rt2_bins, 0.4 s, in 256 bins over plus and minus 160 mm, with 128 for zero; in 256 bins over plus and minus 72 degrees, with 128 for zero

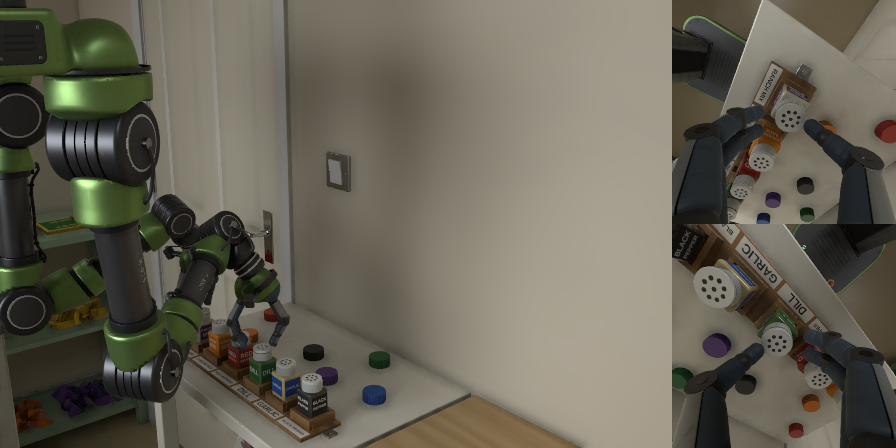R 431 -41 964, -1 2 -100, -78 63 2, 43, tips 0 -31 145, 12 30 146, -12 30 146. L 430 207 965, -2 -1 -100, 91 41 -2, 43, tips 0 31 145, 12 -30 146, -12 -30 146. Base. Camera -296 -1220 1596, 60 75 -27, 78 -62 -1

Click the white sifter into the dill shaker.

0 120 135 119 129 128 128 162 128 128 128 128 128 128 128 128 128 119 124 119 128 128 128 161 128 128 128 128 127 128 128 128 128 128 128 128
